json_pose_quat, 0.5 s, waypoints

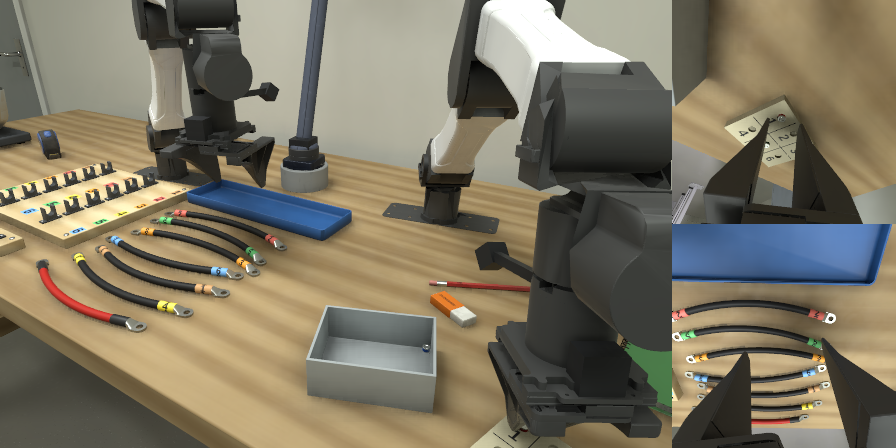R 266 23 106, -4 0 -100, -6 100 1, 75. L 505 467 28, 15 7 -99, -36 93 1, 30. Camera 839 428 344, -83 -36 -42, -39 92 0
{"right": {"position": [0.266, 0.023, 0.106], "rotation": [0.018, 0.031, -0.999, -0.003], "gripper": 0.075}, "left": {"position": [0.505, 0.467, 0.028], "rotation": [0.080, -0.183, 0.980, 0.022], "gripper": 0.030}}

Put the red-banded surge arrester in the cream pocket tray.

{"right": {"position": [0.266, 0.024, 0.106]}, "left": {"position": [0.480, 0.458, 0.081], "rotation": [0.092, -0.183, 0.979, 0.024], "gripper": 0.074}}
